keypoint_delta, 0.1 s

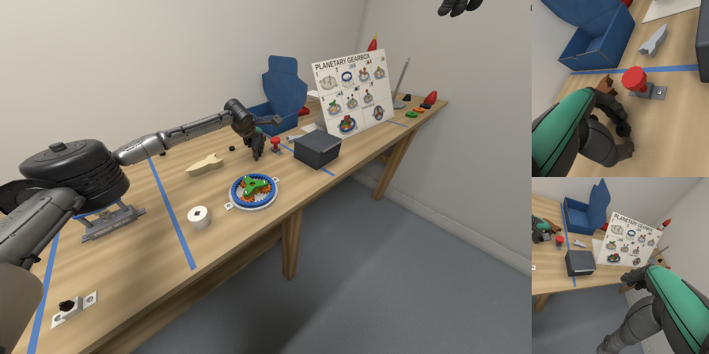R 239 -2 265, 0 100 1, 9 -1 100, 96, tips 15 -12 123, 21 106 124, 4 106 125, -13 107 122, -28 104 102. L -56 371 562, -1 100 0, -15 0 -99, 35, tips 15 -22 124, 24 -72 125, 6 -72 125, -10 -40 66, -21 -39 60. Base. Camera 386, -4 66 75, 100 7 0

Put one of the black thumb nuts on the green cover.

R500501501 L500501501501499504499499493t500496500i500505500m500505500r500500500l500500500 B500500500
